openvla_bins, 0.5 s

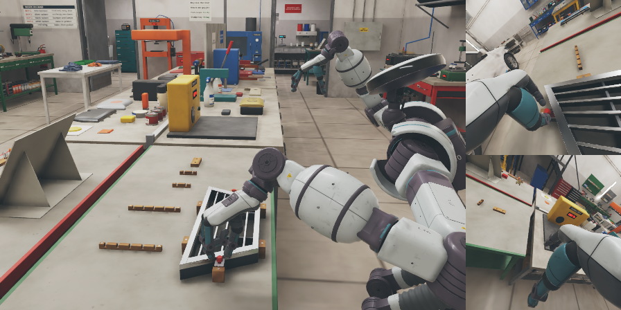R 361 -313 1920, -1 95 31, -91 -13 39, 119, tips 21 -14 152, 30 130 154, 6 130 155. L -33 242 1004, -7 95 29, 92 -5 38, 10, tips 21 -37 153, 24 -79 155, 9 -55 87. Base. Camera 1489, 0 -95 -31

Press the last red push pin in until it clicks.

128 128 128 128 128 128 255 128 128 128 128 128 128 128 128 128 114 139 126 132 131 119 20 128 128 128 128 128 128 127 128 131 128 128 128
